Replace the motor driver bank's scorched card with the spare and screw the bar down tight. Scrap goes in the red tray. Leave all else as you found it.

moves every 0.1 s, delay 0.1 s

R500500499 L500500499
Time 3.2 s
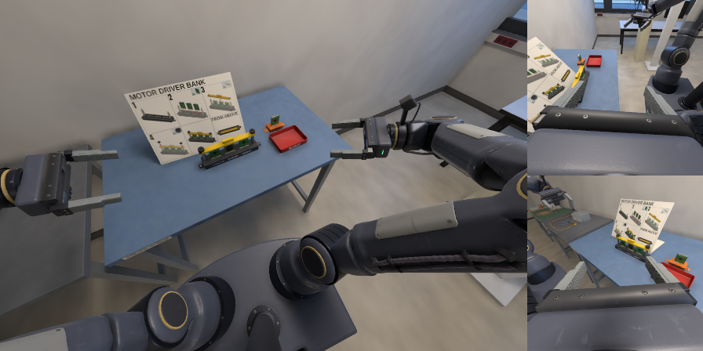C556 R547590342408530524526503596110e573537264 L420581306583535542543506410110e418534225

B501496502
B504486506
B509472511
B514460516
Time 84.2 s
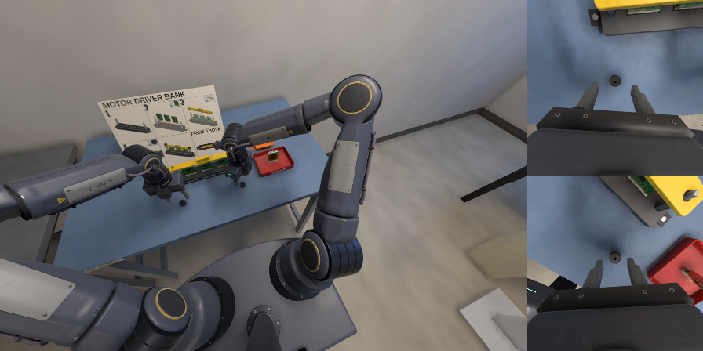C556 R477652346499600500543500590044e547559335 L420652325500600501598500517059e388557263

L500502499499500500500
R500500499500500500500
hold
hold
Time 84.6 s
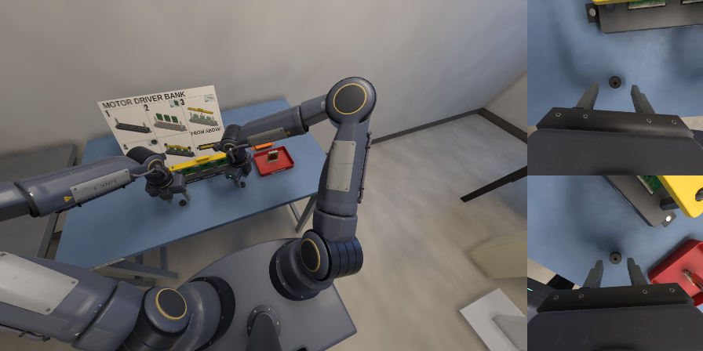C556 R477653346500600500543500590044e546559335 L420653325500600500598500517059e387557264

L501499499
R501499499
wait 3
R501505499500500500496 L501505499500500500481
R501510499 L501511499
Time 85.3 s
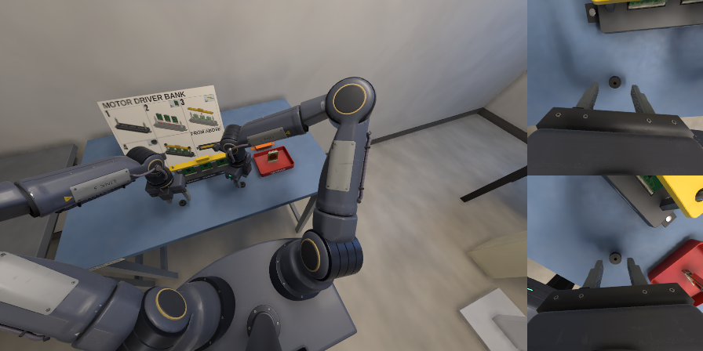C556 R477654346500600500543500590044e546560336 L420653325500600500598500518059e387558264

R501514499 L501515499
R501514499 L501514500
R501512499 L501512499
R501510499 L501510499
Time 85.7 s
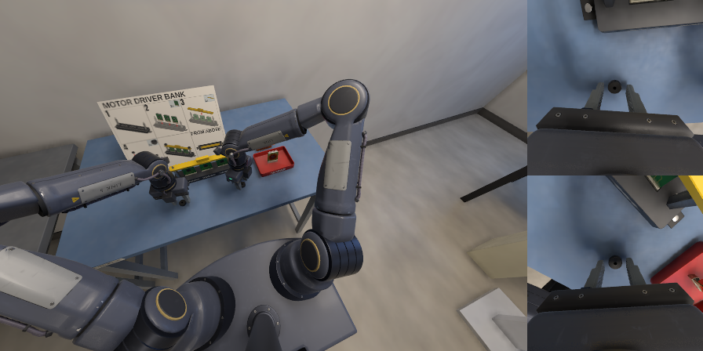C556 R477660346500600500543500590040e545562338 L420660325500600500598500517040e386560267

R501505499 L500505499
hold
hold
R501499500500500500481 L501499499501500500481
hold
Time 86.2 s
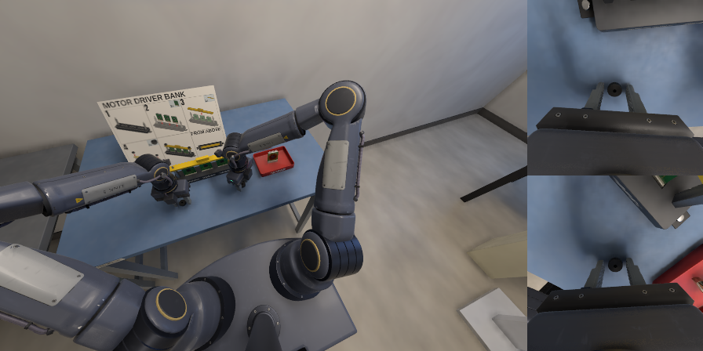C556 R477661346500600500543500590040e545563338 L420661325500600500598500517040e386561267

hold
R500500499
hold
hold
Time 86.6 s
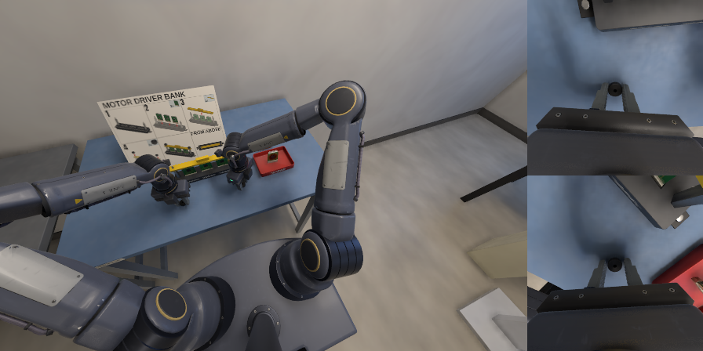C556 R477661346500600500543500590025e545563338 L420661325500600501598500517025e386561267

R501498499 L500499500500500500496
R501491499500497500500 L500494499
R500482499500493500500 L500488499500498500500
R500474499501488500500 L501481499500495500500
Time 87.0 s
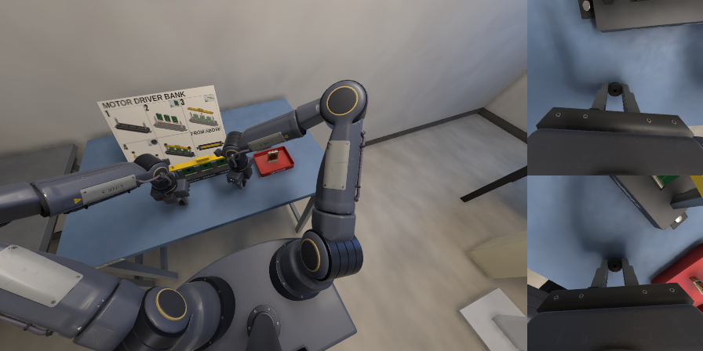C556 R477657346500600500539500592025e546561337 L420659325500600501598500518025e387559266

R501471499500483500500 L501475499500491500500
R501470500500481500500 L500470499500489500500
R500470501500481500500 L500467500499487500500
R499472502500481500500 L500467502499486500500
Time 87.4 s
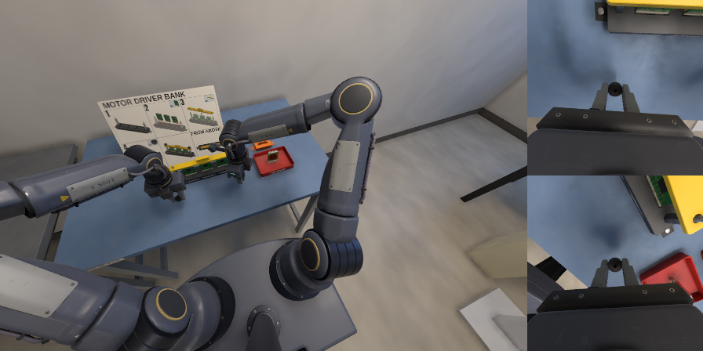C556 R477646346500600500514500599025e549558334 L420647325500600500595500533025e390554261

R498474504500480500500 L499469504500486500500
R498478507500481500500 L498474507500486500500
R496480509500481500500 L497477510500486500500e503498502
R495483512500481500500 L495480515500486501500
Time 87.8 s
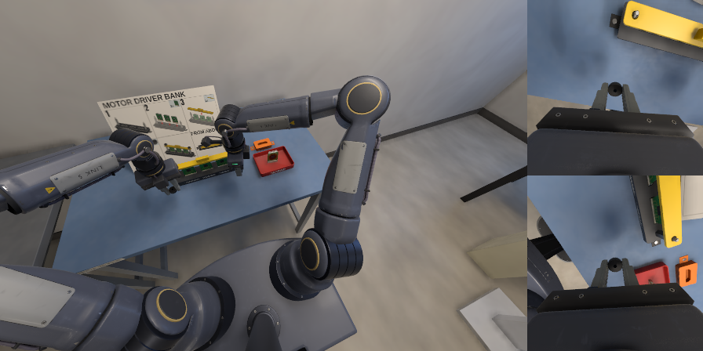C556 R476635349500600500483500599025e551558333 L419635329500600500584500554025e393550259

R494486515500481499500 L494484518500486500500
R493489518500481500500 L493489521500486500500
R492491520500480500500 L492492525500486500500
R491494522500481500500 L491495528500486501500
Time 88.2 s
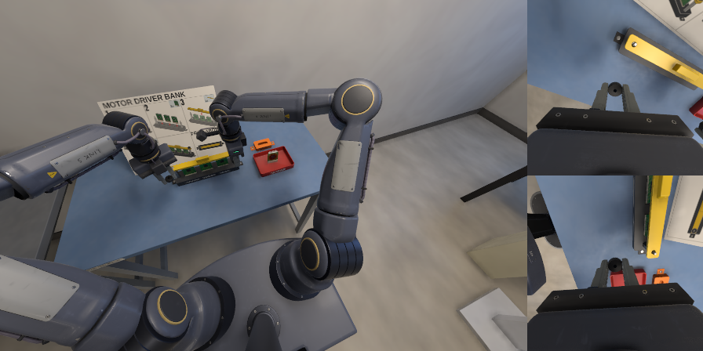C556 R473631356500600500460500591025e548561337 L416631337500600500574500568025e393552264

R489496525501481500500 L490496530500486501500
R488498527501481500500 L490499530500486500500
R489499527501480500500 L490501528501487500500
R491503523500482500500 L493506521501491500500
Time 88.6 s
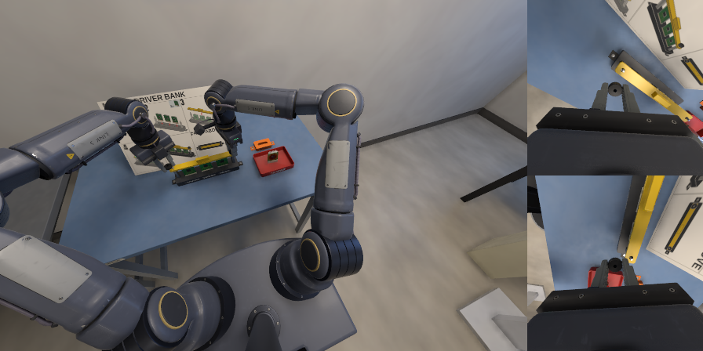C556 R469630367500600500436500577025e542567341 L412631349500600499559500581025e394557274

R492507519500485500500 L496510513501495501500
R495512512500491500500 L499511506
R498513505 L500509502500499500500
R500509500 L500505499
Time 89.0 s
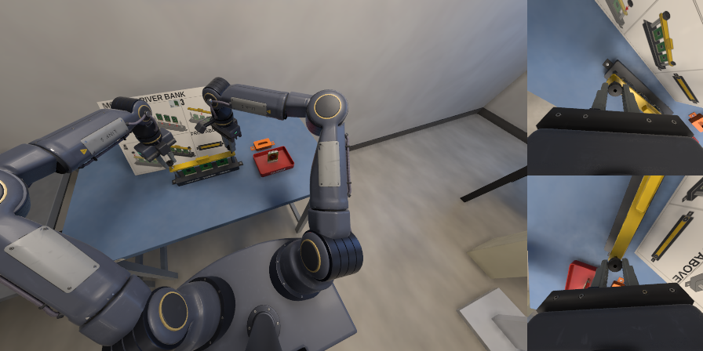C556 R466635373501600500426501567025e539572344 L411635353500600500555500584025e394560278

hold
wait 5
L501500499
hold
hold
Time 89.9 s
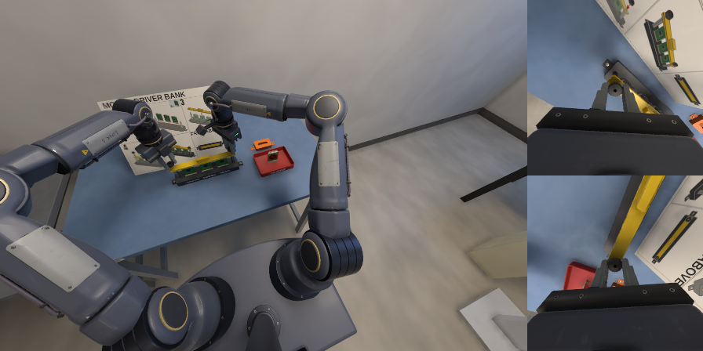C556 R466636373501600500426501567025e539572344 L411636353500600500555500584025e394560278

L501499499
hold
R501502500501500501500 L501501499
R502504500 L500504499
R502505500 L500506499
R501505499 L500505499
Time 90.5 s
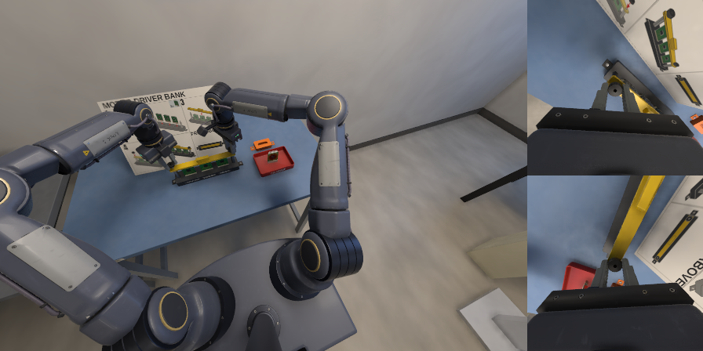C556 R466637373500600500426499567025e540573345 L411637353500600500555500584025e394560278

L501503499
L501500499501500500500
L501500499
hold
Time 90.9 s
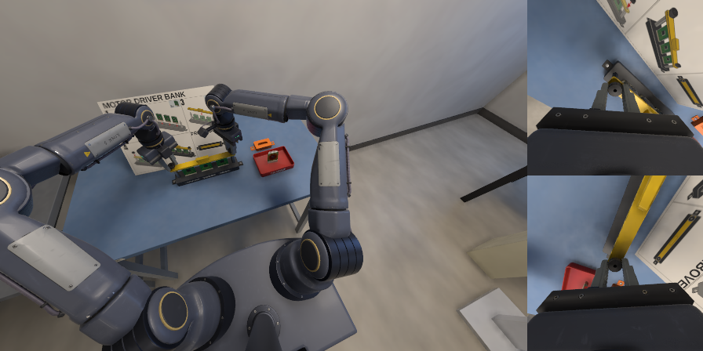C556 R466638373500600500426500567025e540573345 L411638353500600500555500584025e394561278

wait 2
R501501499500504500500 L501500499500504500500
R501501499500523500500 L501500499500523500500
R501501499500544500500 L501500499500544500500
R500501499500555500500 L501500499500555500500
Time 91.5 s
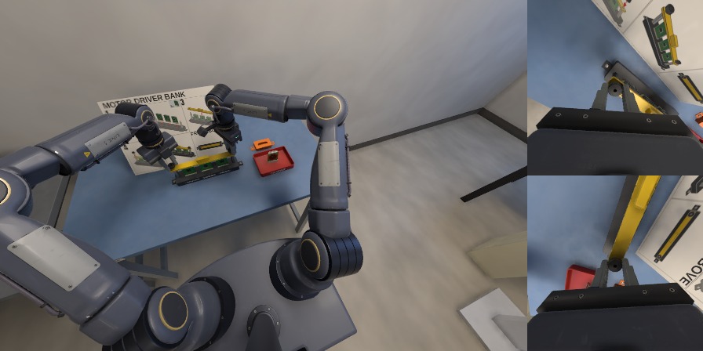C556 R466638373500600500442500581025e539571344 L411638353500600500571500570025e392562278

R500501500500557500500 L501500499500558500500
R500501500500558500500 L501500499500559500500
R500501500500559500500 L501500499500559500500
R500501500500559500500 L501500499500558500500e490515502
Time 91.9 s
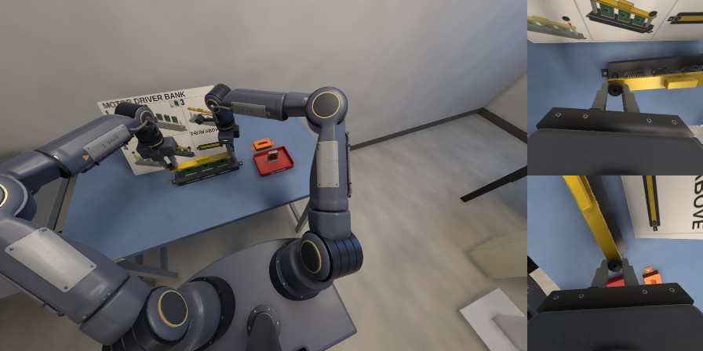C556 R466638373500600500518500598025e537567341 L411638353500600500600500496025e389566279

R500501500500558500500 L501500499500558500500
R501501500500559500500 L501500499500560500500
R501501500500560500500 L501500499500560500500
R501501500500559500500 L502500499500558500500
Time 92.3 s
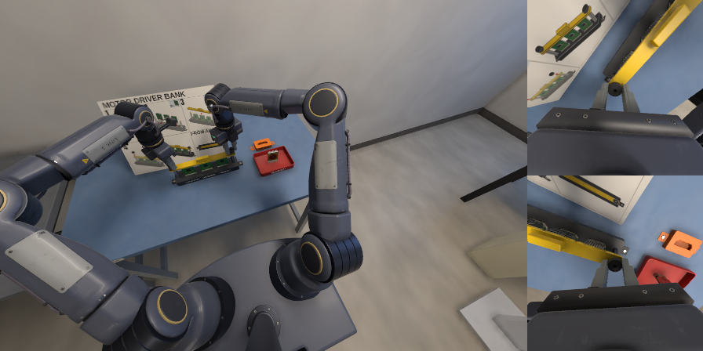C556 R466638373500600500584500554025e535563338 L411638353500600500564500424025e385571279

R501501500500559500500 L502500499500559500500
R501501500500558500500 L502500499500558500500
R501501500500558500500 L501500499500558500500
R501501500500558500500 L501500499500558500500
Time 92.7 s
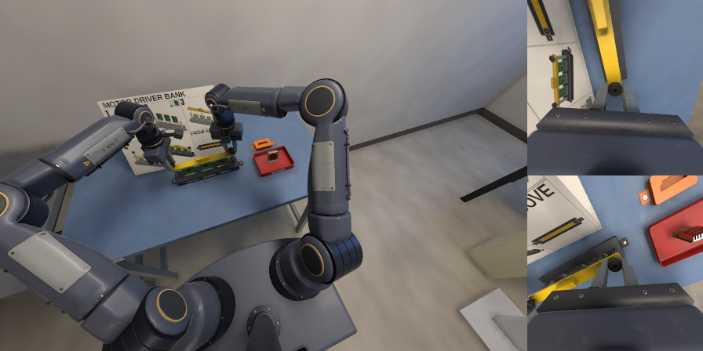C556 R466638373500600500597500474025e532559335 L411638353500600500487500401025e383576280

R501501500500558500500 L501500499500558501500
R501501500500559500500 L501500499500558501500e494514503
R501501500500558500500 L501500499500557500500
R501501500500559499500 L501501499500559500500
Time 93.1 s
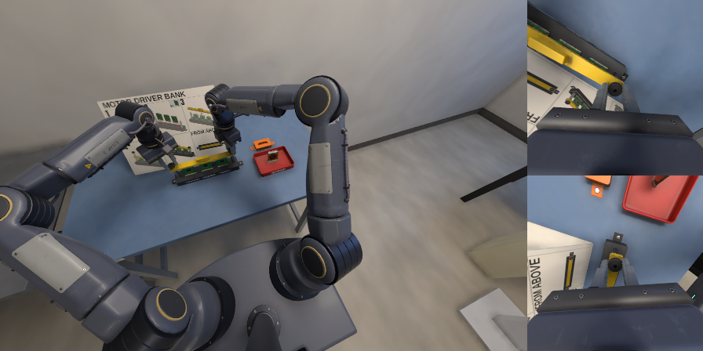C556 R466638373499600500546500411025e529555331 L411638353500600501418500443025e380581281

R501501500500554500500 L501501499500554500500
R501501500500536500500 L501500499500535500500
L501500499500515500500
hold
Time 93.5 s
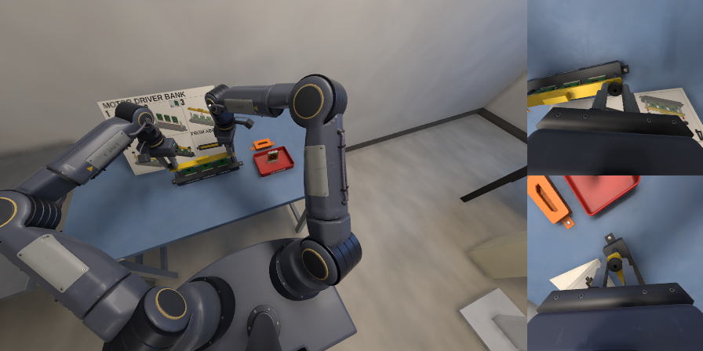C556 R466638373500600500487500401025e527554329 L411638353500600501400500501025e380583281

hold
R501499499
hold
hold
hold
R501499499500500500510 L501500499500500500510
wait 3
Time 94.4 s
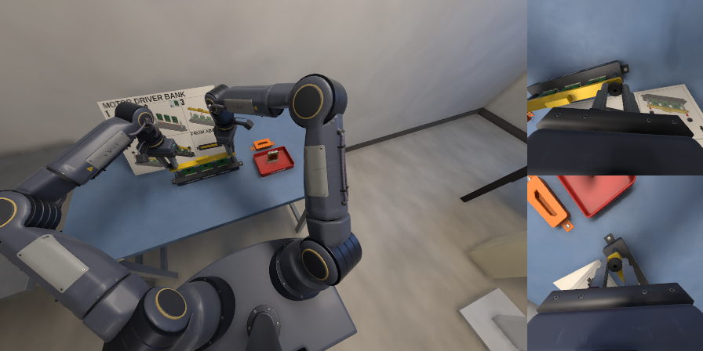C556 R466638373500600500486500401026e527553329 L411638353500600501400500502033e380583281

L501500499
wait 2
R500500499
R500501499500499500500 L501499500499498500500
R500501499500482499500 L501499500499481500500
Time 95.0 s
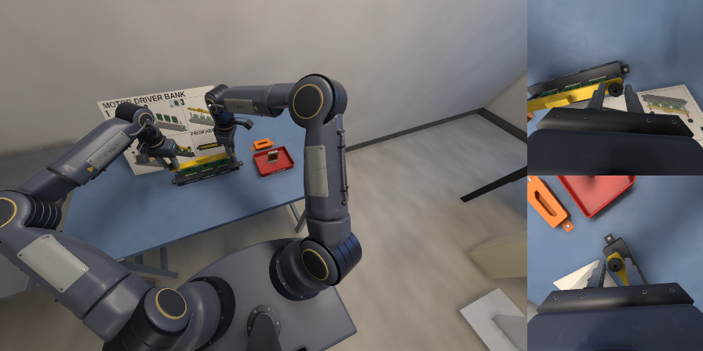C556 R466638373500600500487500401035e527554329 L411638353500600500400500501035e380583281

R501500500500459499500 L501499499500459500500
R501500500500445500500 L501499499501445500500
R501499499500443501500 L501499499500443500500
R501499499500441500500 L501499499500441500500
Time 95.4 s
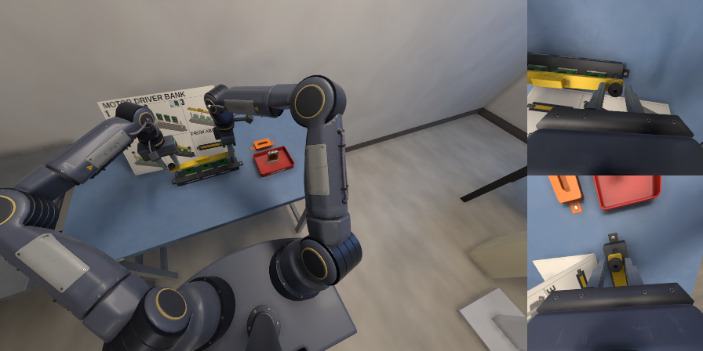C556 R466638373500600500552500415035e530556332 L411638353500600500422500438035e381579280

R501499499500442500500 L501499499500442500500
R501500499500441500500 L500499499500441500500e504493500
R501500499500442500500 L500499500500442500500
R501500499500441500500 L501499499500441500500
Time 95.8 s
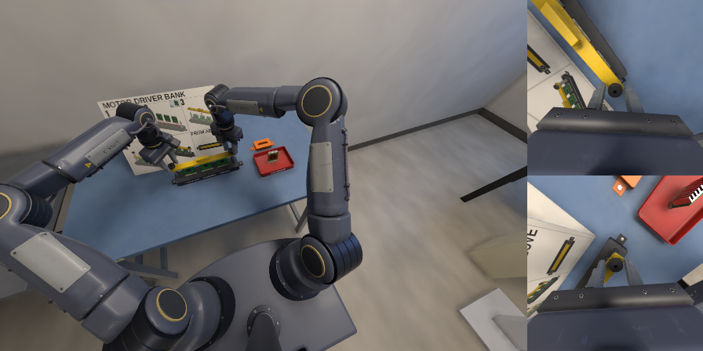C556 R466638373501600500598499482035e533560336 L411638353500600500494500400035e383575280

R500499499500443501500 L501498499500443500500
R500499499500441500500 L501499499501441500500
R501499499500442500500 L500499499501442500500
R501499499500441500500 L501499499500441500500
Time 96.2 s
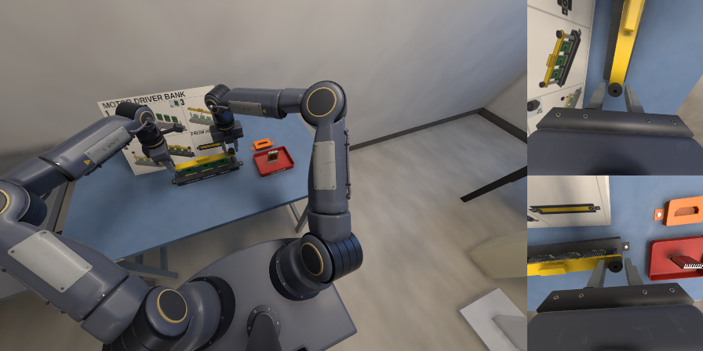C556 R466638373501600500586499551035e535564339 L411638353500600500561500421035e386570279

R501500499500441501500 L501499499500441500500
R500500499500441501500 L501499500500441500500
R501499499500441500500 L500499499500441500500
R501499499500442500500 L500499499500442500500
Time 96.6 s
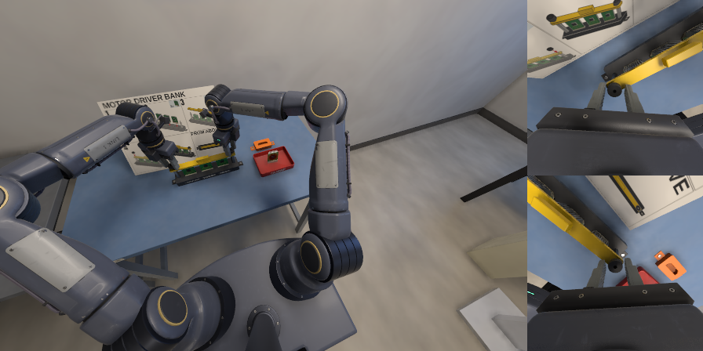C556 R466638373500600500509500600035e538569342 L411638353500600500600500503035e390565279

R501499500500441500500 L500499499500441500500
R500499500500441500500 L501499499500441500500
R500500499500442500500 L501499499500442500500
R500499498500441500500 L501499499500441500500e508493501
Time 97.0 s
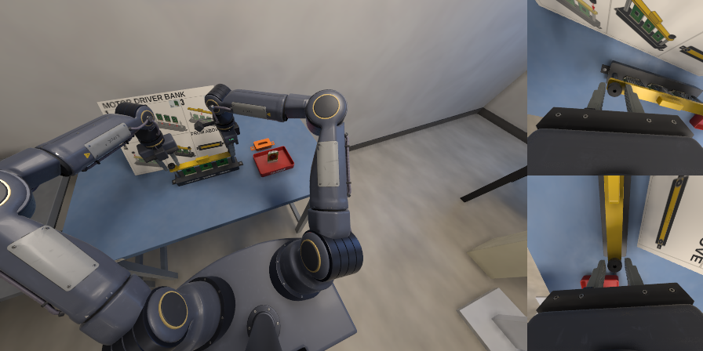C556 R466638373500600500432500573035e539573345 L411638353500600500564500577035e394561279

R501499499500442500500 L501499499500442500500
R501499499500440500500 L500499499500441500500
R501500499500442500500 L500499499500442501500
R501500499500443500500 L500499499500442500500
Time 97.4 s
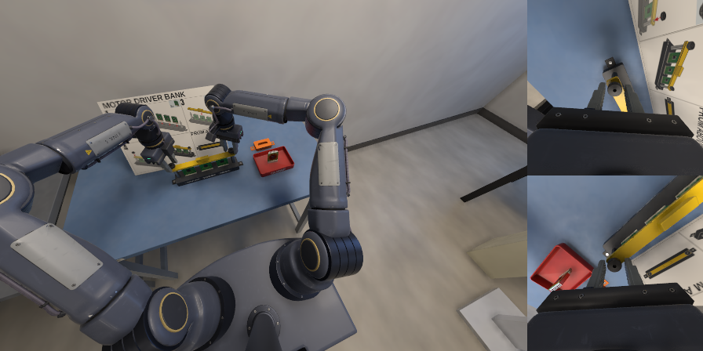C556 R466638373500600500400500509035e540577347 L411638353500600500497500600035e398557279

R500499499500443500500 L501499499500443500500
R500499499500460500500 L501499499500460500500
R500500499500482500500
L500499499500497500500
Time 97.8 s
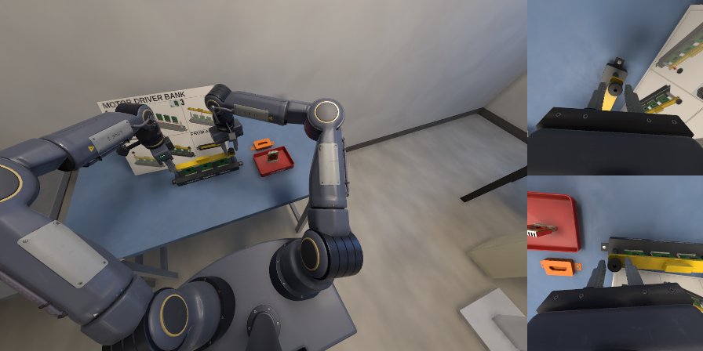C556 R466638373500600500416500446035e540580348 L411638353500600500436500577035e401555279

hold
R501499499500501500486 L500499499500500500486
hold
R501499499500500500500
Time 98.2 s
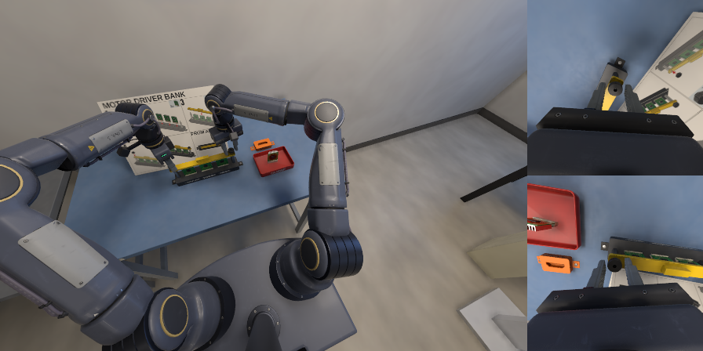C556 R466638373500600500416500446035e541580348 L411638353500600500435500576035e401555279

hold
R500499499 L501500499
hold
R500499499500501500500 L501500499500502500500
R500499499500519500500 L501500499500519500500
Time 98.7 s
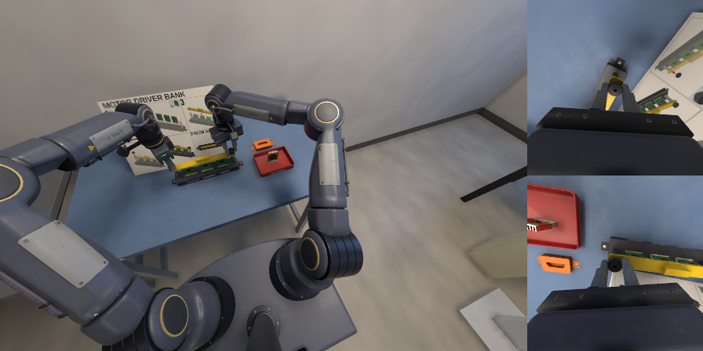C556 R466638373500600500416500446025e540580348 L411638353500600500436500577025e401555279

R500499499500541500500 L501500499500541500500
R500499499500554500500 L501500499500554500500
R500499499500558500500 L501500499500558500500
R500499499500558500500 L501500499500558500500
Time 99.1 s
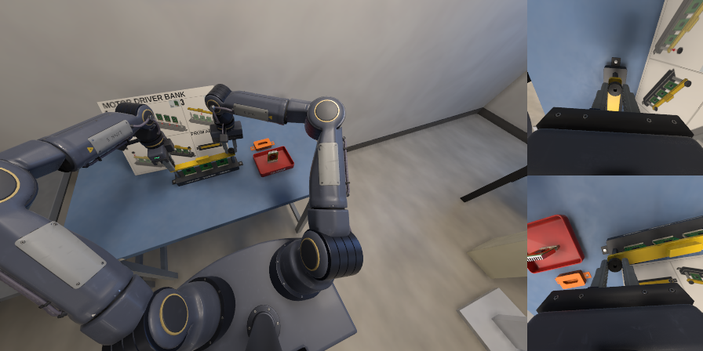C556 R466638373500600500400500501025e540576346 L411638353500600500488500599025e397558279

R500499499500558500500 L501500499500558500500
R500499499500559500500 L501500500500560500500
R500499499500559500500 L501500500500559500500
R500499499500559500500 L501500500500559500500
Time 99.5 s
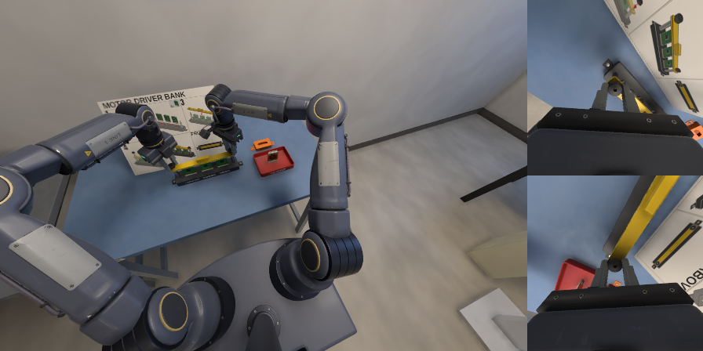C556 R466638373500600500433500574025e539572344 L411638353500600500565501576025e393561279

R500499499500559500500 L501500500500559500500e487515501
R500499499500558500500 L501500500500559499500
R499499499500558500500 L501500500500559499500
R500499499500558500500 L501500500500558500500
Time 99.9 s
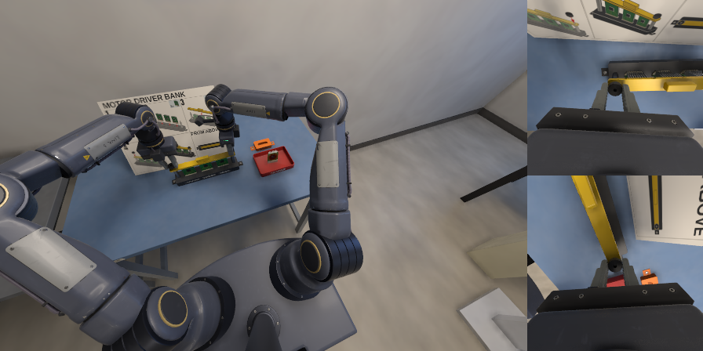C556 R466638373500600500511500599025e537567341 L411638353500600500600500501025e389567279

R500499499500558500500 L502500500501557499500
R500500499500559500500 L502500500500559499500
R500500499500559500500 L502500500500559500500
R500500499500560500500 L502500500500560500500
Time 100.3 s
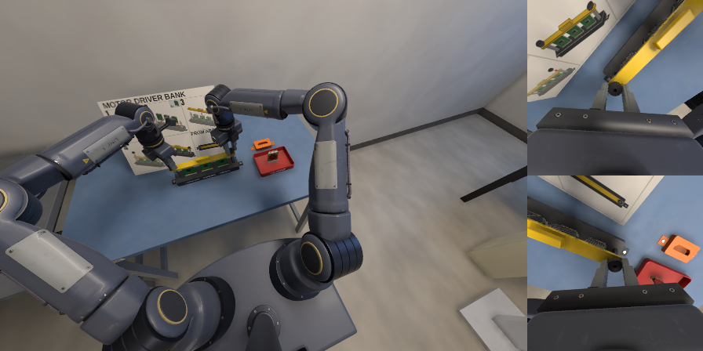C556 R466638373500600500587500550025e535563338 L410638353499600500561500421025e386571279

R500500499500559500500 L502500500500559499500
R500500499500559500500 L502500500500559499500
R500500500500558500500 L502500500500558499500
R500500500500558500500 L502500500500559500500
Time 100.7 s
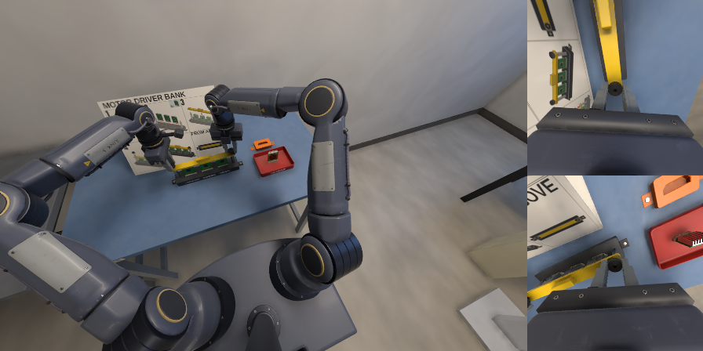C556 R466638373500600500595500470025e532559335 L410638353500600500483500401025e383575280

R500500500500559500500 L502500499500560500500
R500500499500558500500 L502500499500558500500
R500500499500560500500 L502500499500559500500e494516504
R500500499500559500500 L502500499499559500500
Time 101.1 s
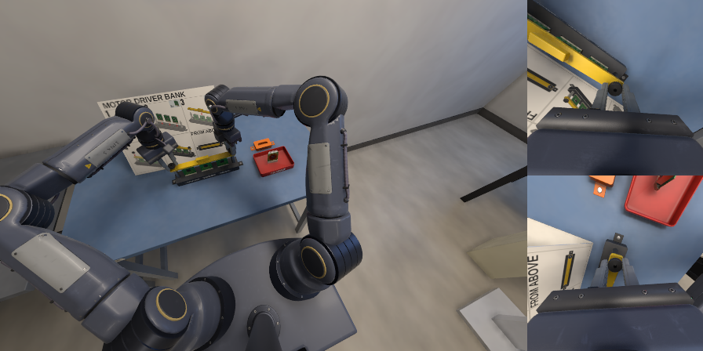C556 R466638373500600500540500409025e529555331 L411638353500600501415500448025e381580280

R500500499500556500500 L502500499499557500500
R500500499500540500500 L502500499500541500500
R500500499500518500500 L502500499500518500500
R500500499500504500500
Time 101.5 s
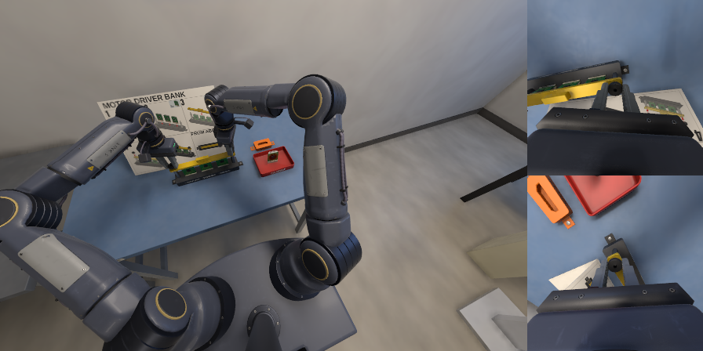C556 R466638373500600500487500401025e526553329 L411638353500600500400500501025e380583281

L501500499500500500500
hold
R500500499500499500510 L501500499500500500510
hold
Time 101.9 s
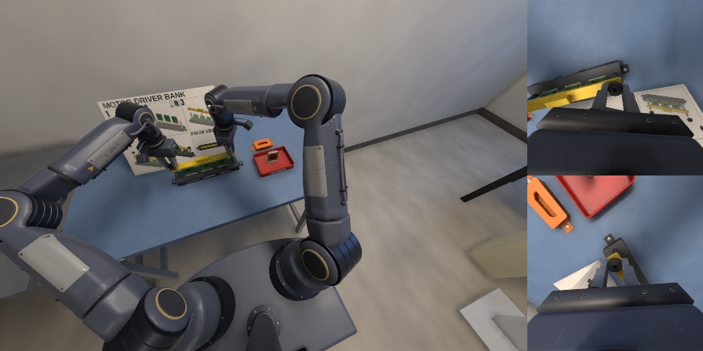C556 R466638373500600500485500401025e526553329 L411638353500600500400500502025e380583281

hold
L501500499
R501499499500498500500 L501499499500498500500
R501499499500481500500 L501499499500481500500
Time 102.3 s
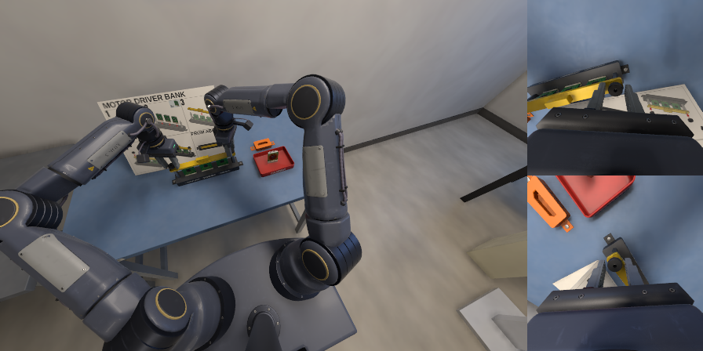C556 R466638373500600500486500401035e526554329 L411638353500600500400500501035e380583281

R501499500500459500500 L501499499500459500500
R501500500500445500500 L501499499500445500500
R501500499500441500500 L501499499500441500500
R501500499500441500500 L500499499500441500500
